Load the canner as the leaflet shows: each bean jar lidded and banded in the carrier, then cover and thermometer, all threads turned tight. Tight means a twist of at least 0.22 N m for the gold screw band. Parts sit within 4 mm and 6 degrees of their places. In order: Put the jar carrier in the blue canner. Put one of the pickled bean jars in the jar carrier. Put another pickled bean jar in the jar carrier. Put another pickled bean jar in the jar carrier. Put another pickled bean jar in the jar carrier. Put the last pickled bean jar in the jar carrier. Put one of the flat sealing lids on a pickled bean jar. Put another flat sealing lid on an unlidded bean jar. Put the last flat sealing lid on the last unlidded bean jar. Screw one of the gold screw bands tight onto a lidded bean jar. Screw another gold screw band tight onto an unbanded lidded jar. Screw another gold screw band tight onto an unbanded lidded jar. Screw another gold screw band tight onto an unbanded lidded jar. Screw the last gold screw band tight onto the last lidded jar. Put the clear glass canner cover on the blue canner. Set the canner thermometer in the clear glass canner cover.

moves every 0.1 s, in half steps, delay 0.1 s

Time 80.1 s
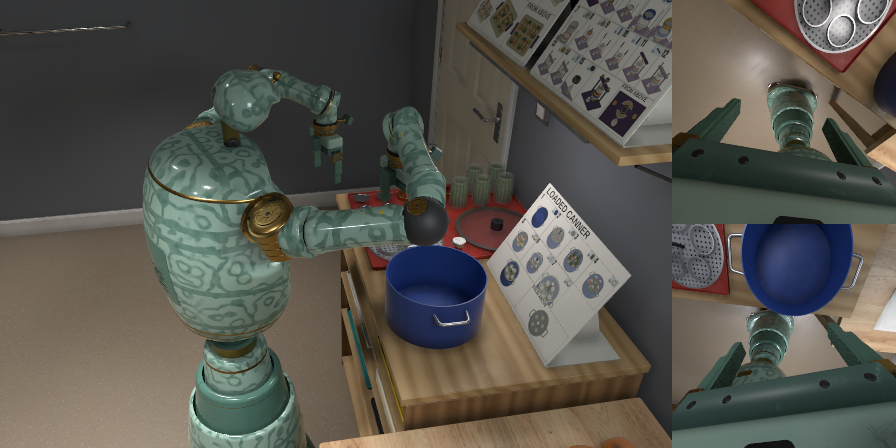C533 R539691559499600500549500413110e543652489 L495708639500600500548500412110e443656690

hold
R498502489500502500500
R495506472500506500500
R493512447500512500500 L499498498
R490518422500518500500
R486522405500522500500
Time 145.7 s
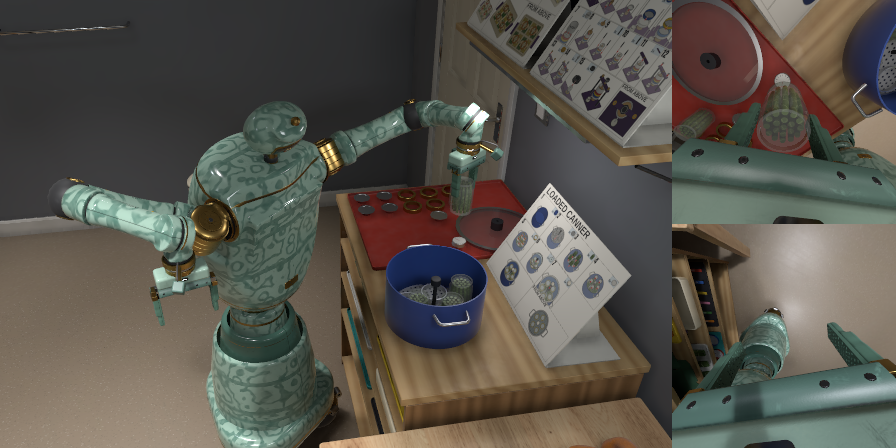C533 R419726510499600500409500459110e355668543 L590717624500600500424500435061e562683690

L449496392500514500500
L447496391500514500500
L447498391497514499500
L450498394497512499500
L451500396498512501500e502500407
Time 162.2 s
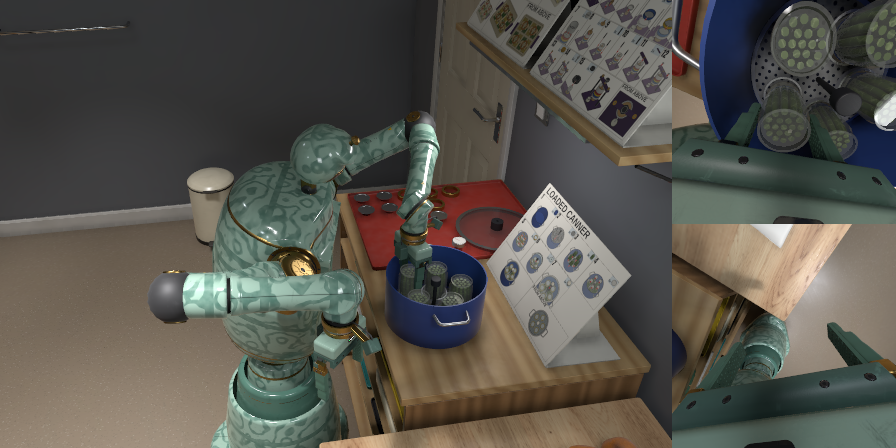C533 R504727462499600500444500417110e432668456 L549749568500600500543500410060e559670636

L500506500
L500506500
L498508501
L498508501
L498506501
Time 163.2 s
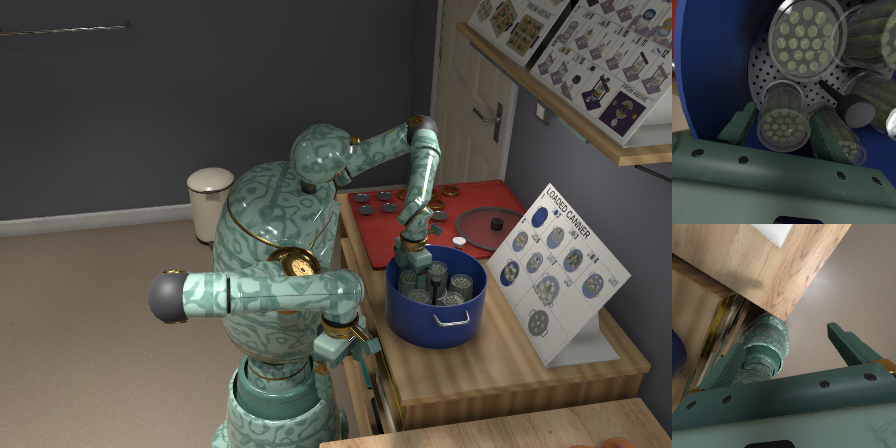C533 R504727462499600500444500417110e432668456 L550754568500600500543500410070e560673635

hold
hold
L500478500
L500454500
L498424501
L498408508500500500497
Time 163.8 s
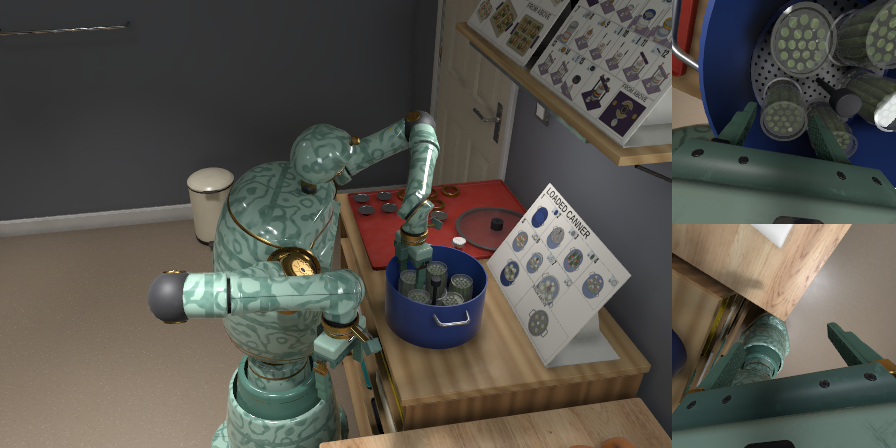C533 R504727462499600500444500417110e432668456 L550748568500600500543500410070e559670636

L506418542500496500500
L518442580501492502500e470484588
L524470607501490502500e471508607
L527492622501490502500
L528500626503488501500
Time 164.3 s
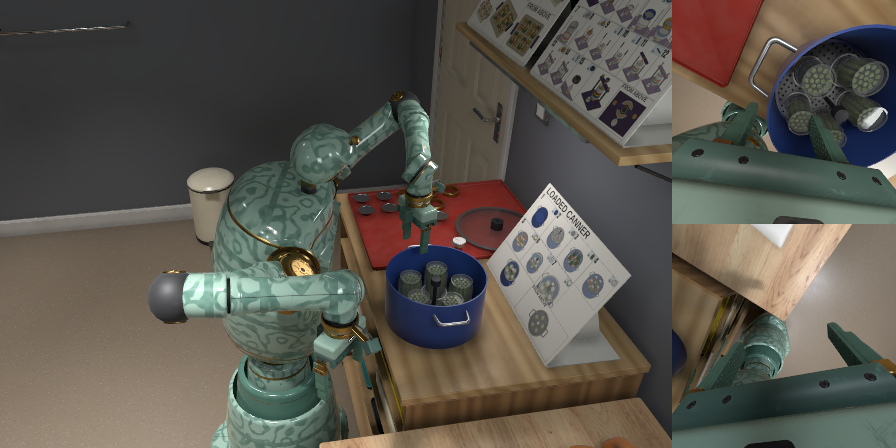C533 R504727462499600500444500417110e432668456 L554732586500600499549499413067e550663655

L526500627503488501500
L522502628503488501500
L517504629503488501500
L507506628503488501500
L498508632503488501500
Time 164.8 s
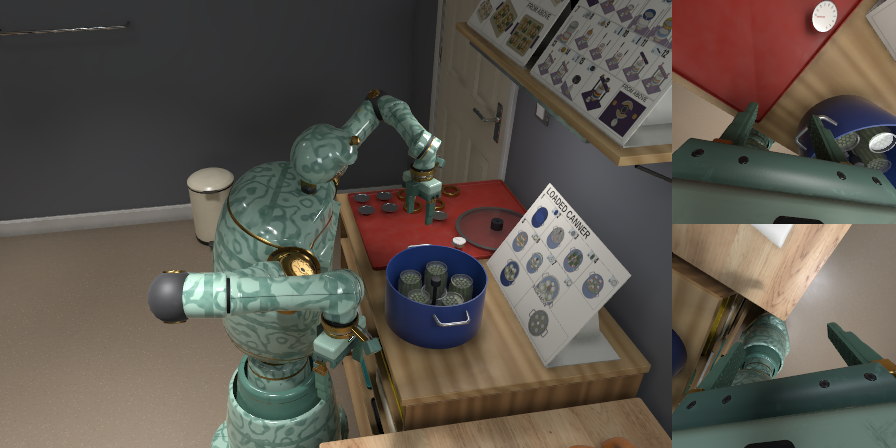C533 R504727462500600500444500417110e432668457 L560732620500600499558499419067e535673685

L488510629503488501500
L477514627503488501500
L465516623503488501500
L454518618503488501500
Re502500499 L447520614503488501500e402598523
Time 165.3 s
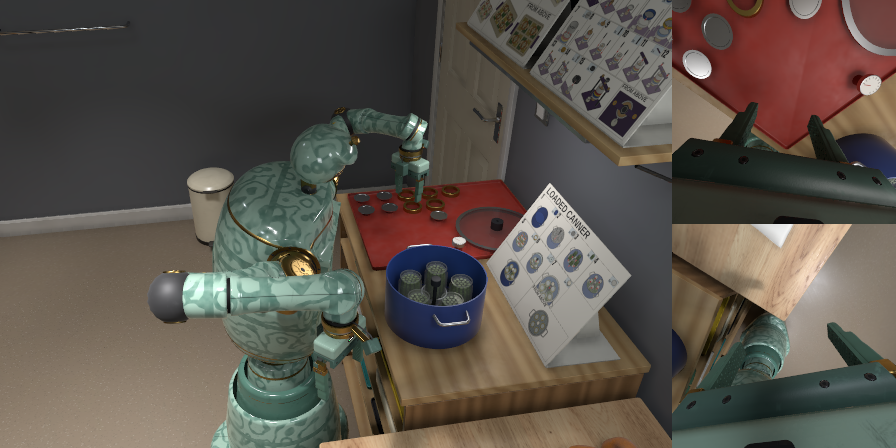C533 R504727462500600500444500417110e432668457 L555735654500600499567499426067e509695705

L440522611503488501500e393576510
L431522612504486502500e384550499
L426520608504486502500e378530491
L424520605504488502500e379512483
Re501498502 L424524605504488502500e387502473
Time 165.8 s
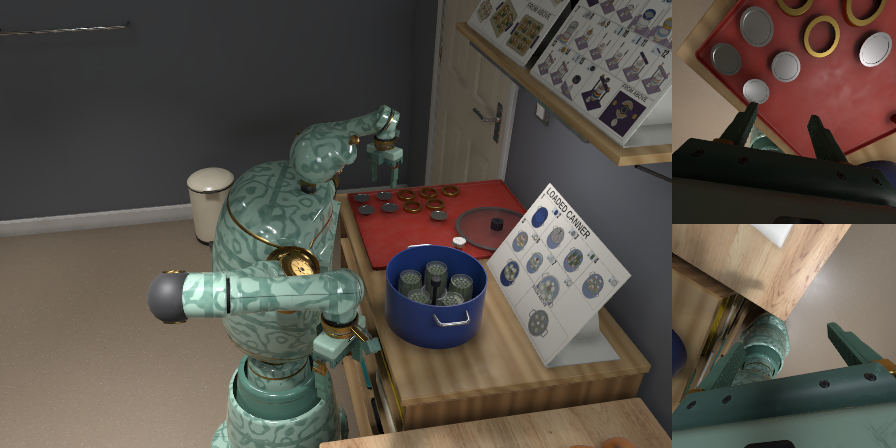C533 R504727462500600500444500417110e432668456 L538740684501600498575498434067e479715707

L429534599504488502500e407504469
L437548589504490502500e423508468
L455568562503494501500e442514472
L471582536501496502500
L486572515
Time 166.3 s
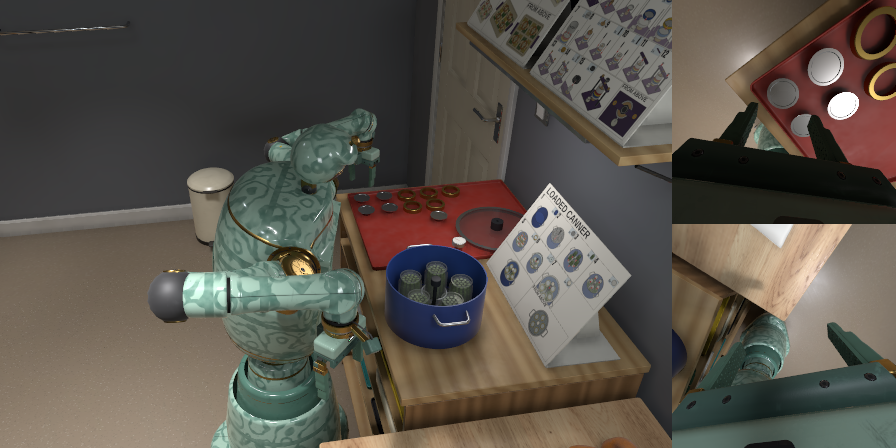C533 R504726462500600500444500417110e432668457 L524753705500600499580499440067e455718699

L495554503
L500528500
hold
hold
hold
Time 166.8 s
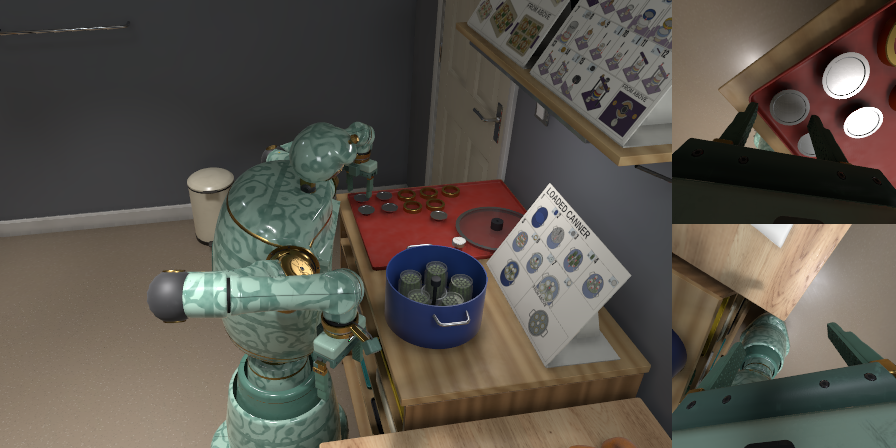C533 R504726462500600500444500417110e432668456 L522763706500600500580500440067e452724696

L507506500502494499500
L512514499502490499500
L509520499
L504520499500498500500e506514498
L502512499500498500500e503514498
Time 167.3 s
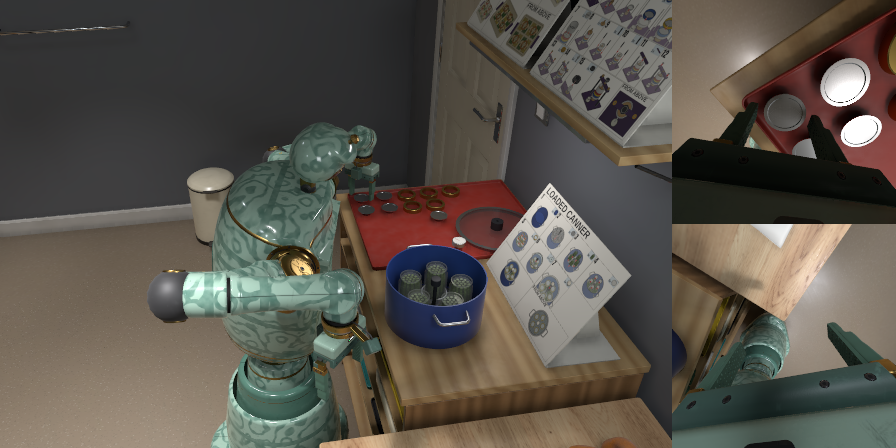C533 R504727462499600500444500417110e432668456 L524767706500600500583500444067e454726696

hold
hold
L498498501500500500485
hold
hold
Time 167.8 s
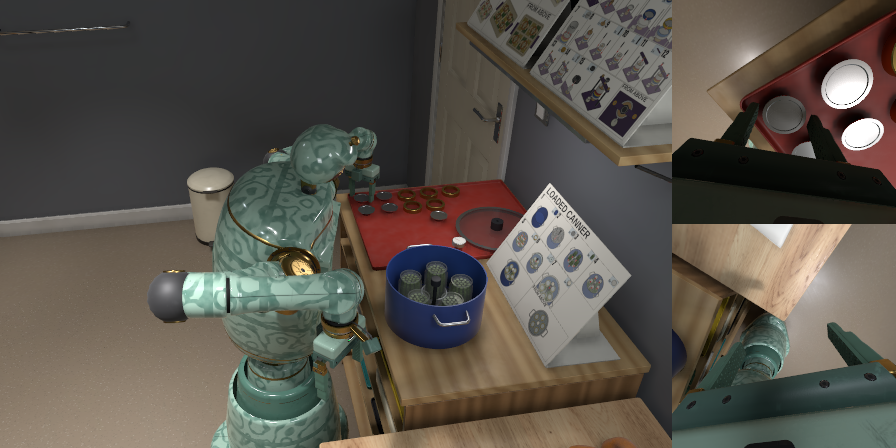C533 R504726462500600500444500417110e432668457 L524767706500600500583500445055e454727696

L500500500500500500496
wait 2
L500480500
L499456498
L502430492e506454515
Re502494496 L508414480e512444518
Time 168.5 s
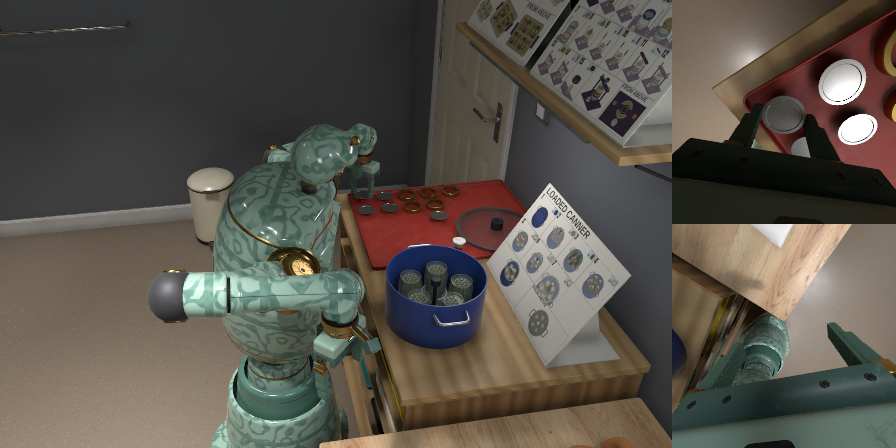C533 R504726462499600500444500417110e432668457 L524763706500600500583500445055e453723697

L518424449500502500500e521440520
L528446413500504500500e531448520
L536462393498504501500e547456523
L536472386498504501500e564462527
L537480383498506501500e581470527
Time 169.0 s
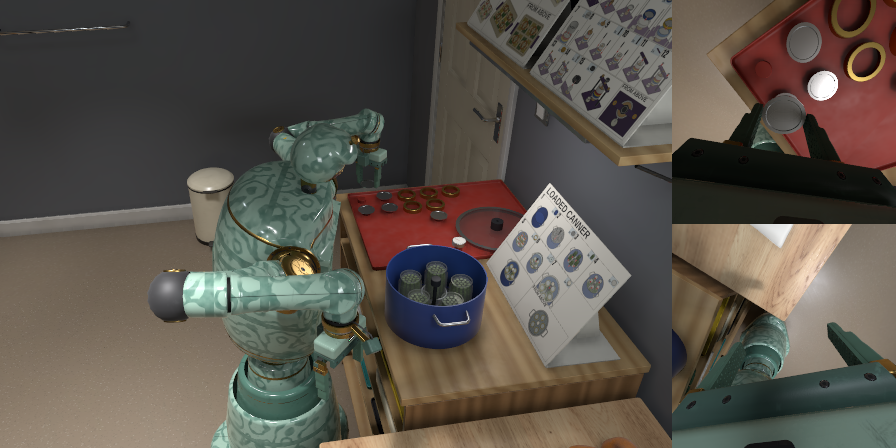C533 R504727462499600500444500417110e432668457 L530745689500600501582501443055e461709703

L538480382e597472526
L537480380497504499500e621478517
L540478381497504499500e641488508
L541478383497506499500
L537480383
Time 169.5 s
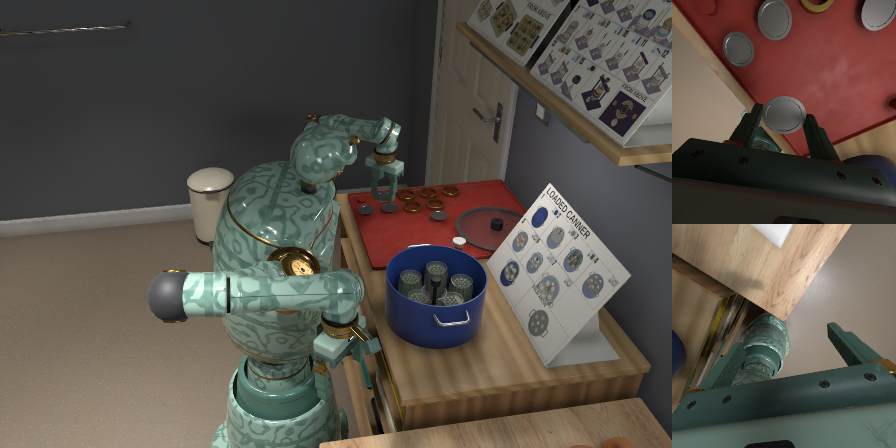C533 R504726462499600500444500417110e432668457 L539740657500600501580501440055e491702708

L530484390497504499500e646490462
L527484402497504499500e617462455
L528482406499504498500e599436447
Re500500500 L531480397499504498500e595422430
L535480384e594420414
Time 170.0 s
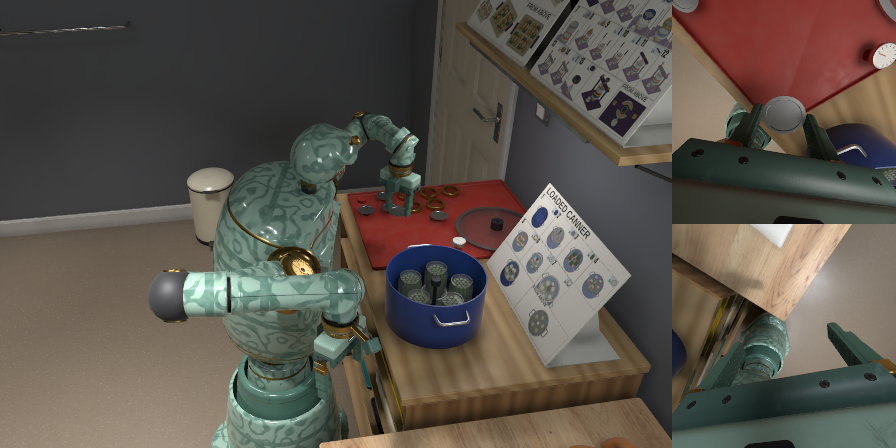C533 R504726462499600500444500417110e432668457 L547735629500600501577501437055e527694697

L537484380499504498500e588430402
L537488383497504499500e570434400
L535492384497504499500e552428392
L535496384498504497500e535422387
L537498383498504497500e528438384
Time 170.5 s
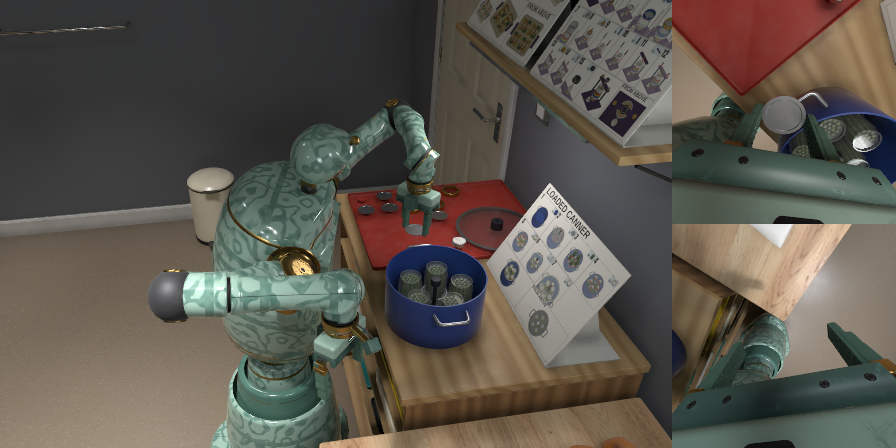C533 R504726462499600500444499417110e432668457 L556732598499600501575502434055e549674670

L539498386496504498500
L537498388496504498500
L536498386499504498500
L536500386499506498500
L535504392
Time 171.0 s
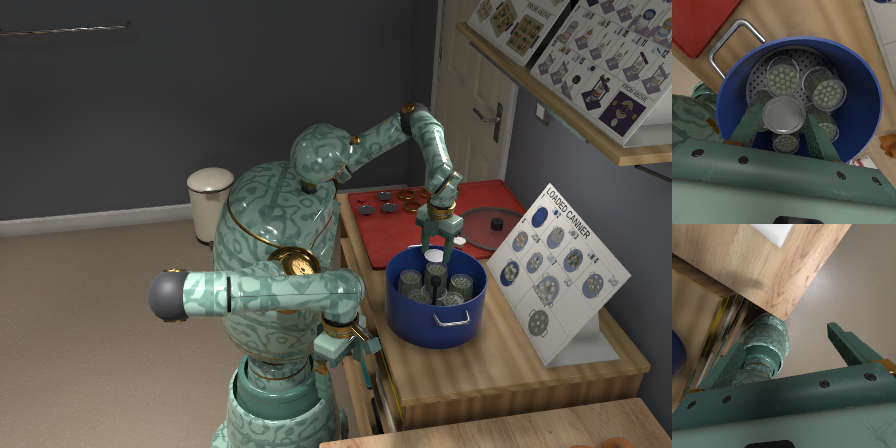C533 R504726462499600500444499417110e432668457 L566732567499600501572502431055e557666637

L533516403498504497500
L524526425
L514536459
L505534487
L503518501
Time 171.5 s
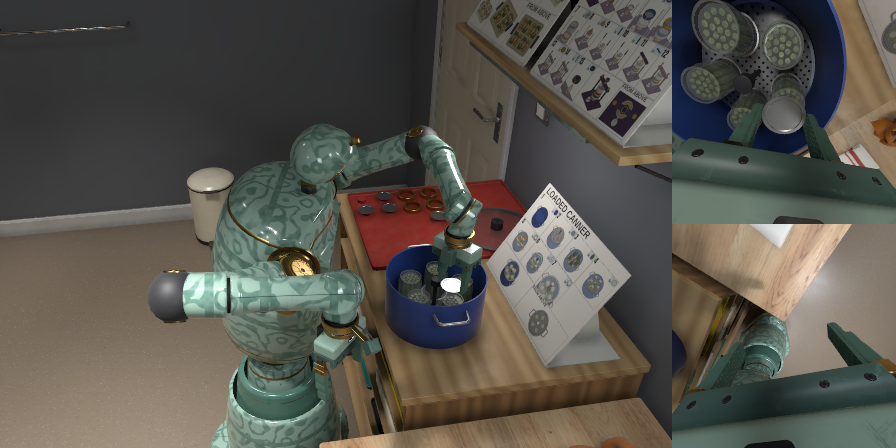C533 R504727462499600500444500417110e432668457 L572737544499600501570501429055e559673615

hold
hold
L502510499
L503518498
L503518498
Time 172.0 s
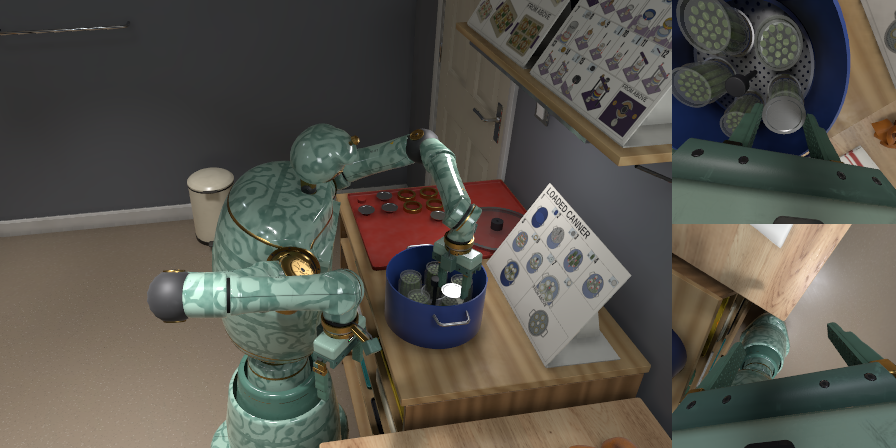C533 R504726462500600500444500417110e432668457 L573741544500600500570500429055e559675615

L502514499
L497514499
L498512501
L500506500
L500502500500500500510
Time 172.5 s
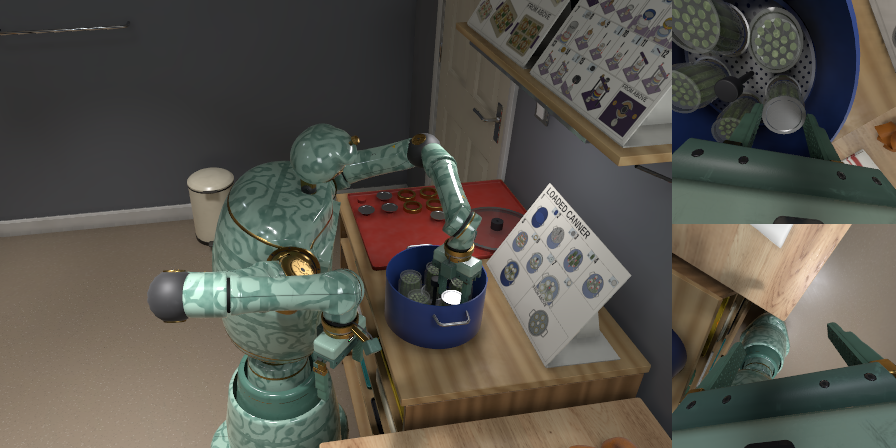C533 R504727462500600500444500417110e432668457 L573745544500600500570500429055e560677614

hold
hold
hold
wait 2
L498480501
L498458504500500500503
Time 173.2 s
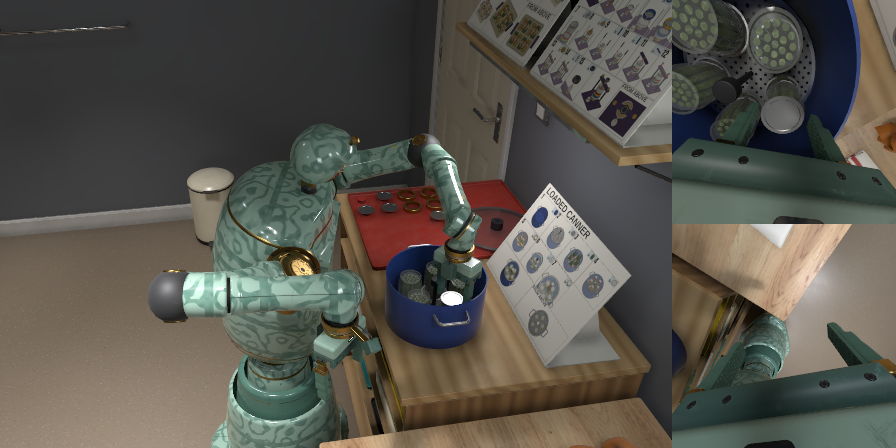C533 R504727462499600500444500417110e432668457 L573745544500600500570500429065e560677614

L494438523
L489430548500498500500
L484454583500494500500
L479484611500492500500e495482610
L478498621501492502500
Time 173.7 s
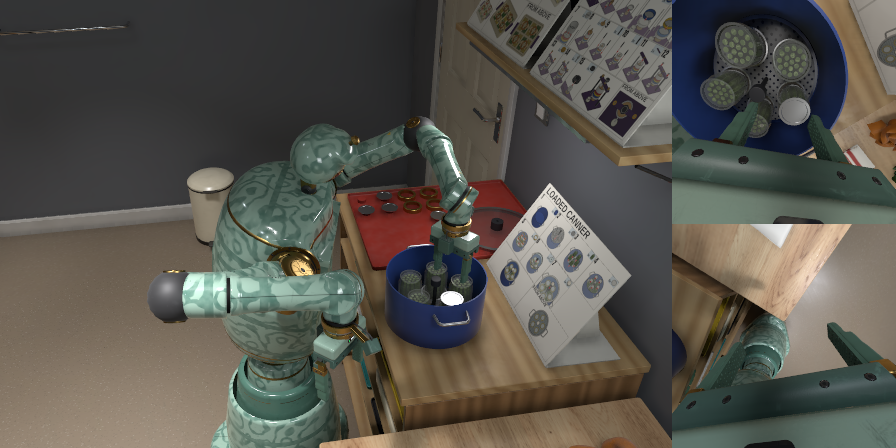C533 R504727462500600500444500417110e432668457 L571732554500600500572500430068e558668625

L476500625501494502500
L475500623501494502500
L475500623501492502500
L477500622503492501500
L476502625503492501500
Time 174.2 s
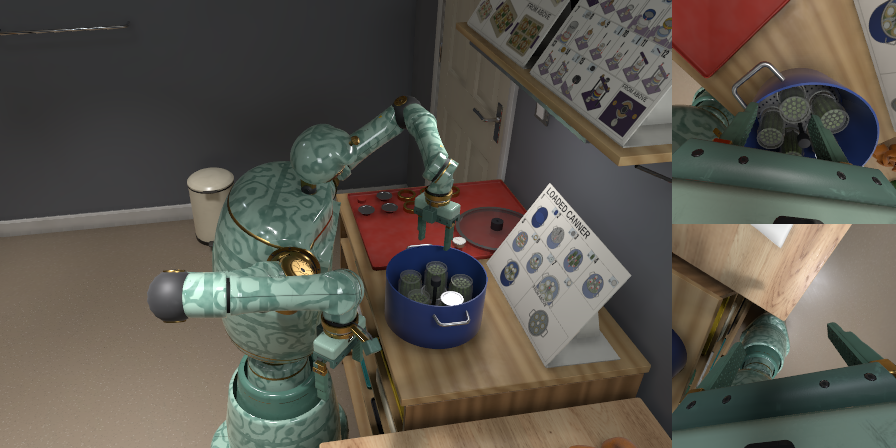C533 R504727462500600500444500417110e432668457 L566732587501600499576499435068e551667659

L475504623502492503500
L474508622502494503500
L475512623503494501500
L476514625503492501500
L475516623503492501500
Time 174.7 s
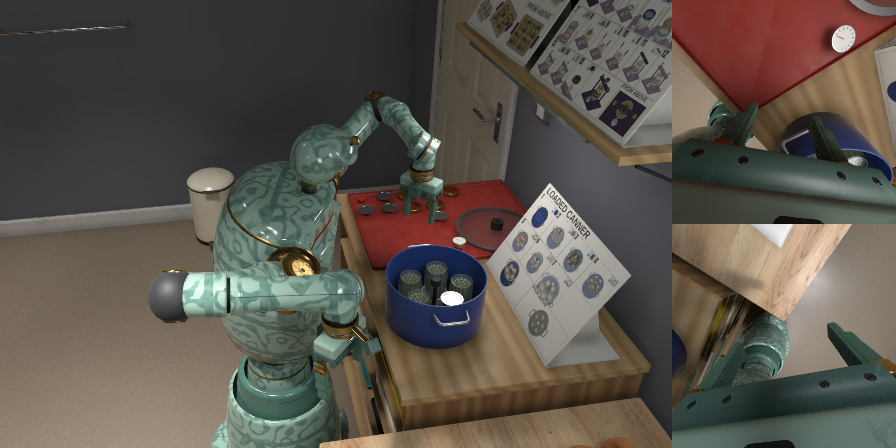C533 R504727462500600500444500417110e432668457 L560733621501600499581499441068e532676689

L474516622503492501500
L476516621502494503500
L476518621502494503500
L475520623503492501500
L475518623503492501500e412574514
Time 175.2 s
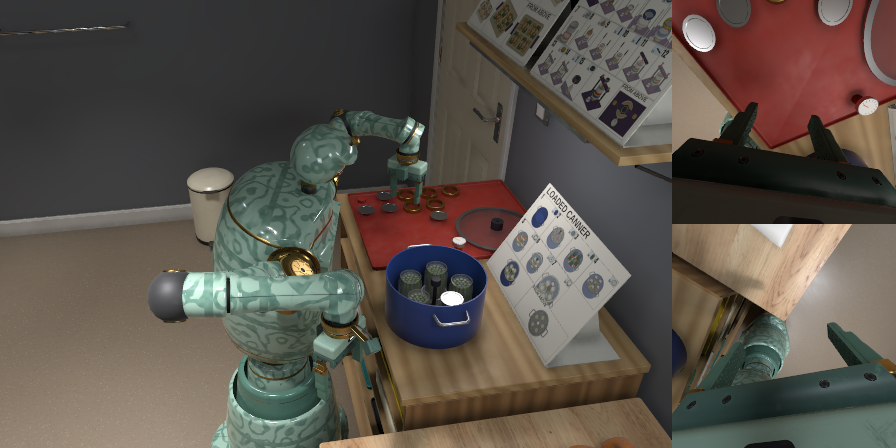C533 R504727462500600500444500417110e432668457 L554737654500600499585499447068e506700706

L475518623503492501500e414544505
L474516622504492502500e419520502
L475516623504492502500e428510498
L475518623503492501500e435500496
L475530616504494499500e445498494
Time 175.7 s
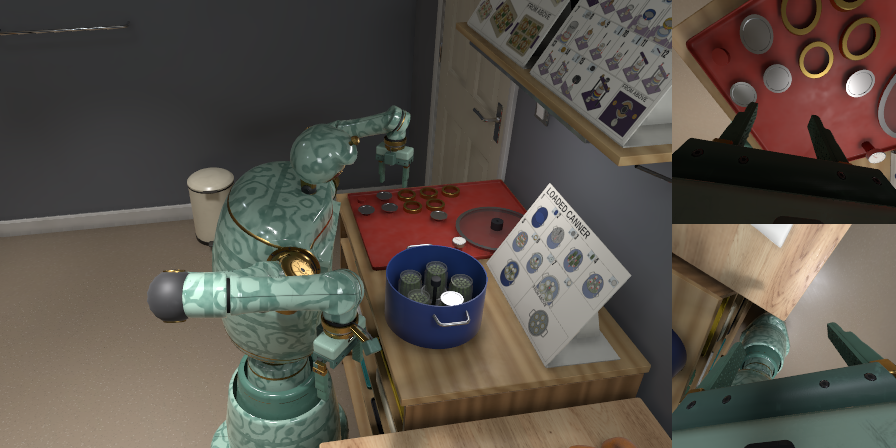C533 R504727462499600500444500417110e432668457 L548742686500600498588499453068e483713707

L478546599503494501500e459506494
Re500502500 L485568571e473522492
L491580540503498501500e482534491
L495568518e487532492
L497550507
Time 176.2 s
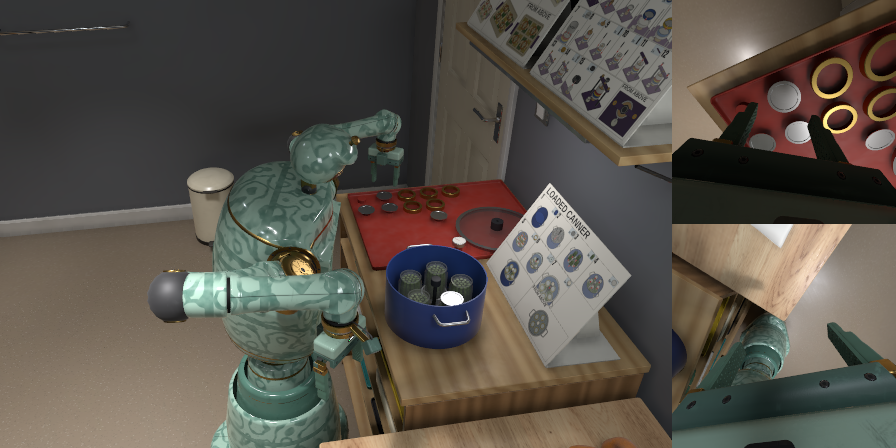C533 R504726462500600500444500417110e432668457 L544756709500600499590500457068e473717705

L500526500
hold
hold
L498500501
hold
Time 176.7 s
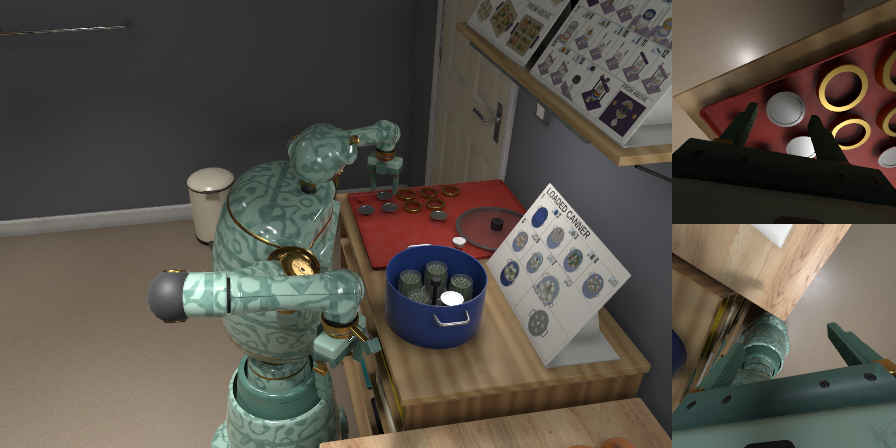C533 R504727462499600500444500417110e432668456 L544763709500600500590500457068e472719705

L502508499
L503516498
L503520498
L502518499
L500510500
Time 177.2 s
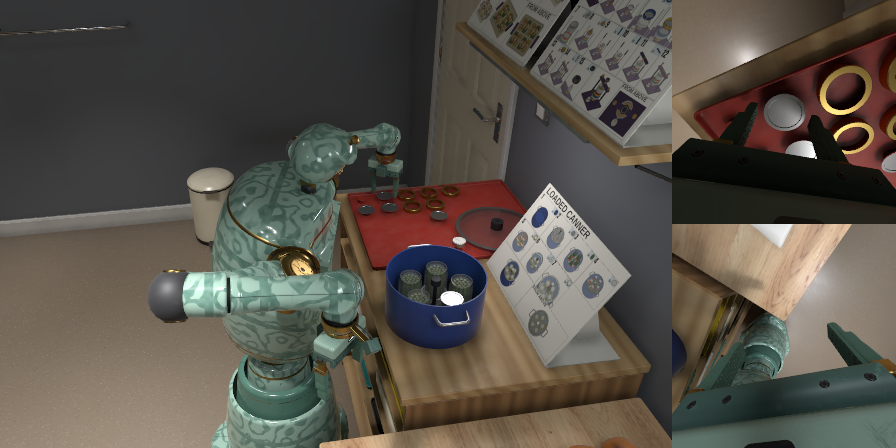C533 R504727462499600500444500417110e432668456 L544766709500600500590500457068e472720705

hold
hold
L500500500500500500484
hold
hold
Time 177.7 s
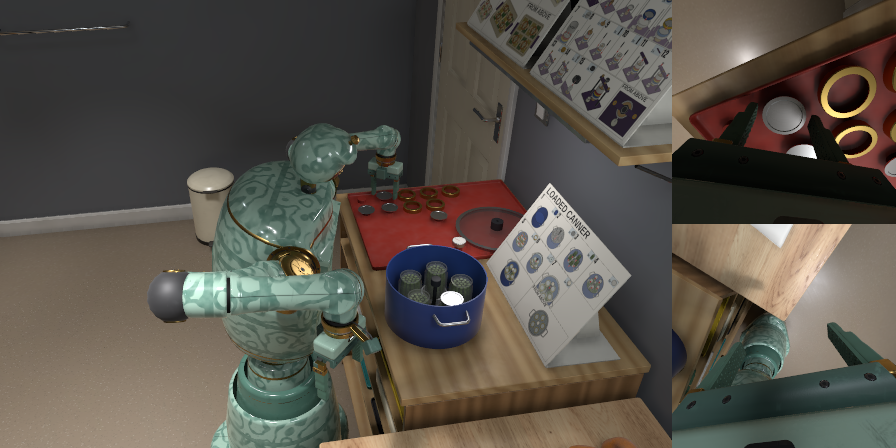C533 R504726462500600500444500417110e432668456 L544767709500600500590500457063e472720705

hold
hold
L500498500500500500497
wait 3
L500482500e503502501
L499458498
L501432494
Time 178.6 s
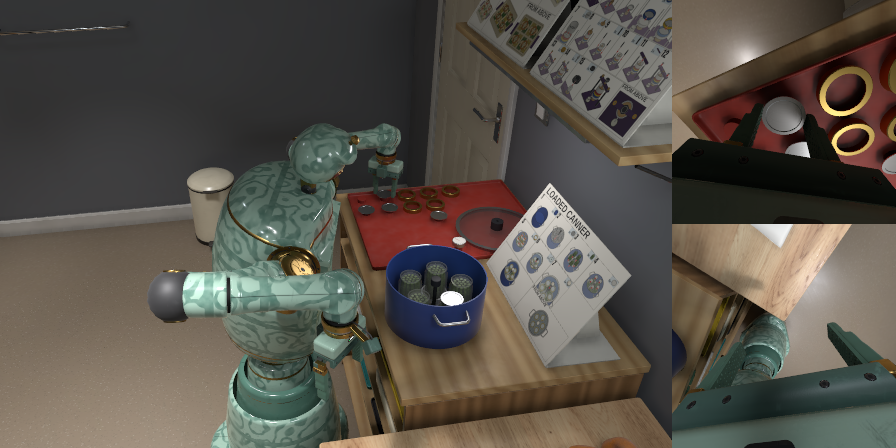C533 R504727462499600500444500417110e432668456 L544765709500600500590500457054e472720705

L505416482e514464510
L514422449500502500500e525464512
L525440415501504502500e537468511
L530462395501504502500
L533474388500504500500
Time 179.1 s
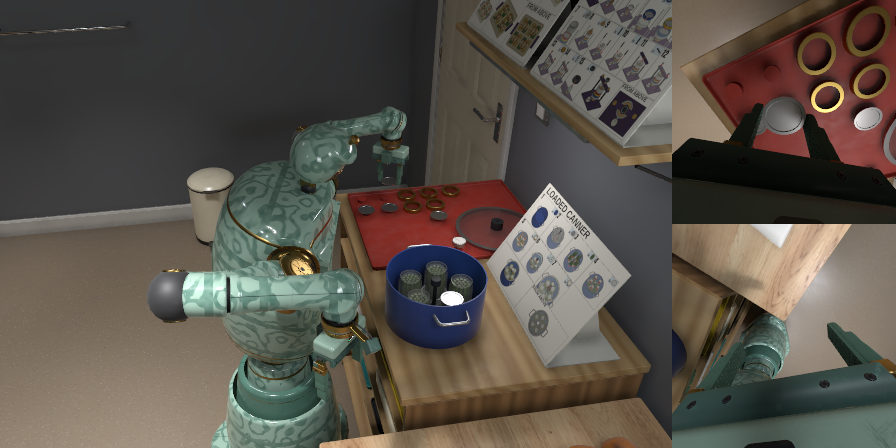C533 R504726462500600500444500417110e432668456 L548746696500600501589500455054e477712707

L532480387498506501500
L533480381498506501500
L531480382498504501500
L531478382497504499500
L531478382497506499500
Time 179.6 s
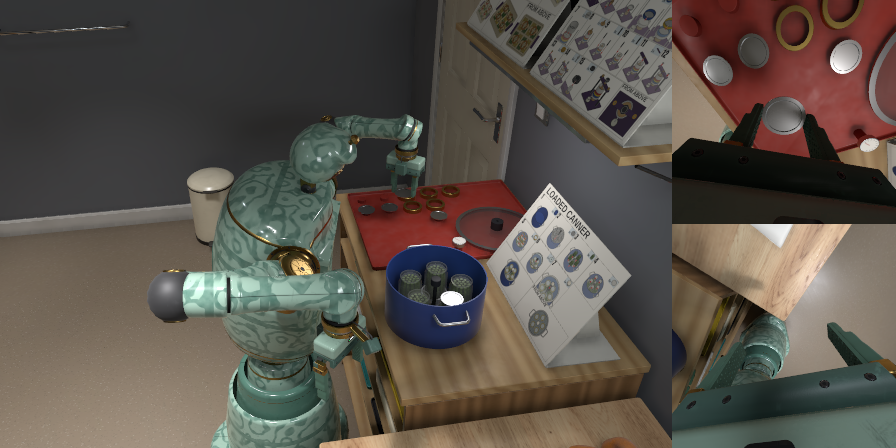C533 R504727462499600500444500417110e432668456 L556741665499600501587501451054e497704708

L533480381
L533480381499504498500e613466457
L531480382499506498500e607454444
L529478383497506499500e597444436
Re500500500 L531478382497504499500e586430424
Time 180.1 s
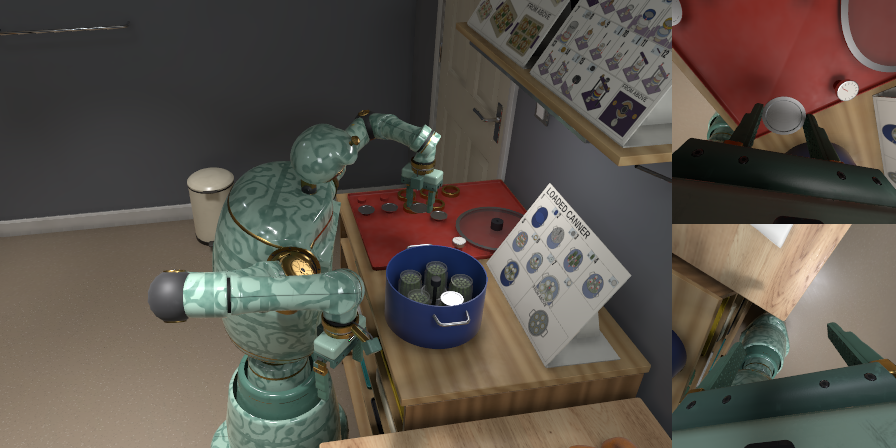C533 R504726462499600500444500417110e432668457 L564736633500600501585501447054e527695697

L531482382497504499500e576422412
L531486382499506498500e562418407
L532490384e558436400
L530494388499504498500e556468404
L531498389497504499500
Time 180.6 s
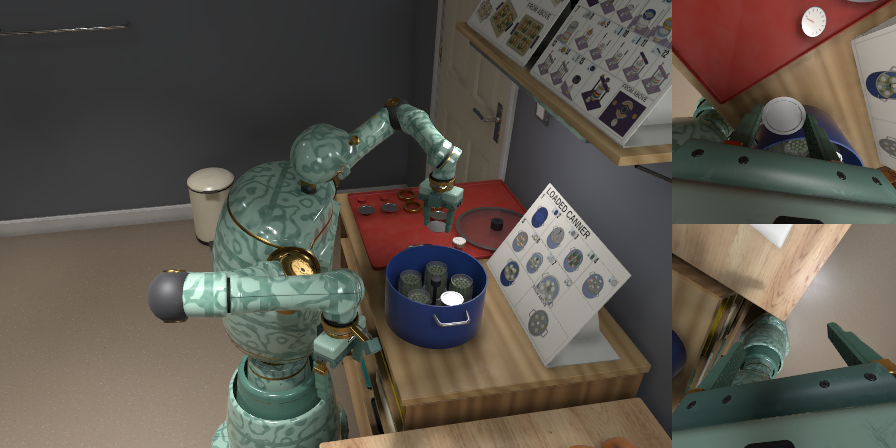C533 R504727462499600500444500417110e432668457 L572732602500600501583501444054e547675673

L532500387497504499500
L529500386499504498500
L528502389499506498500
L528512399
L525524415498504497500
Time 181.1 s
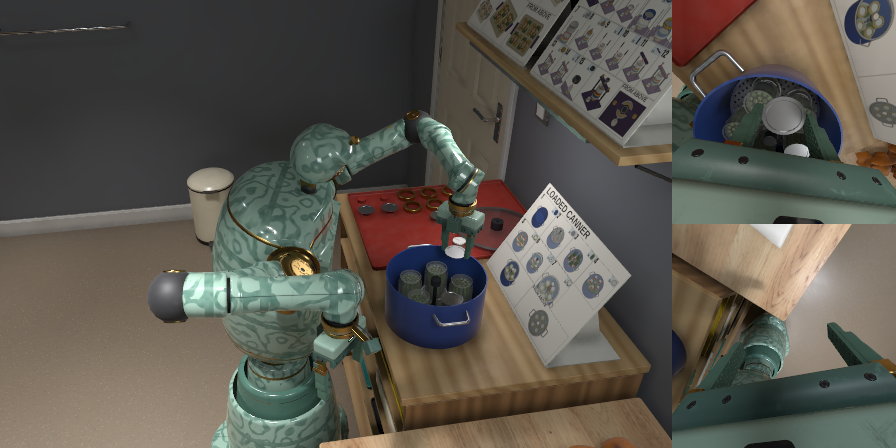C533 R504727462499600500444500417110e432668457 L580733571499600501580502440054e559673643

L515534451
L505536482
L502522499
L500508500
hold
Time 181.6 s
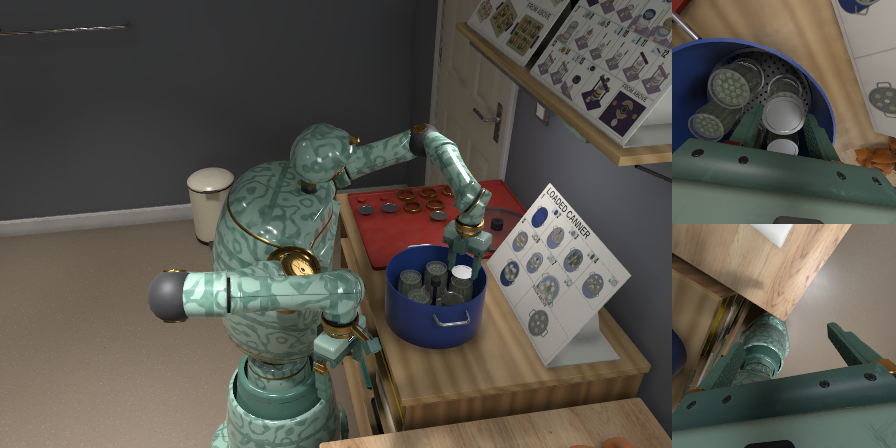C533 R504726462499600500444500417110e432668457 L582740562500600501579500439054e562678632

hold
L502508499
L501516497
L499518498
L499514498
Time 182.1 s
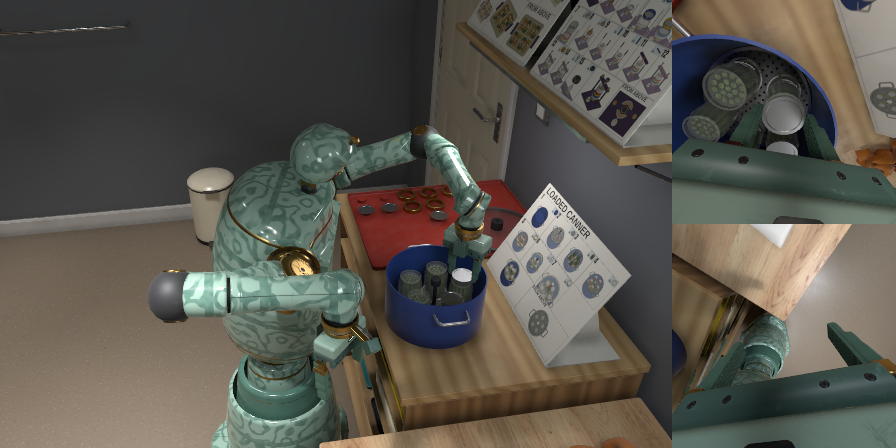C533 R504727462499600500444500417110e432668457 L582742562500600500579500439054e563679631

L500512500
L500512500
hold
L498500501500500500511
hold
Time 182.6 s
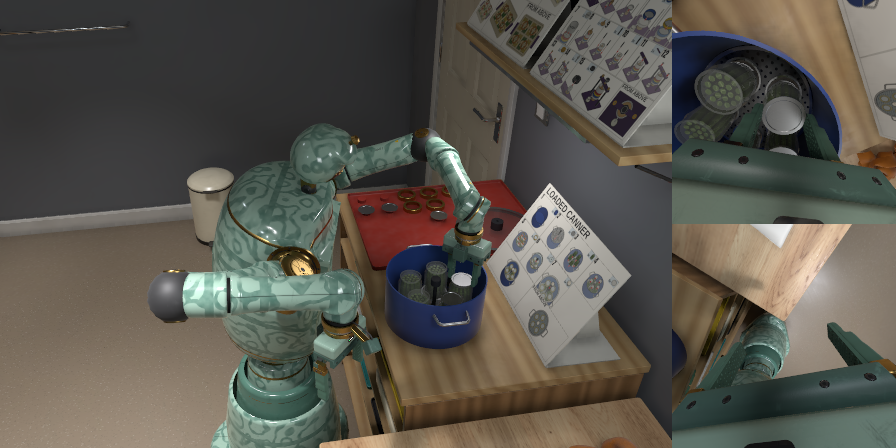C533 R504727462499600500444500417110e432668457 L582745562500600500579500439054e563681631

hold
hold
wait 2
L500482500
L498460504500500500503e496488505
L489440520e491472523
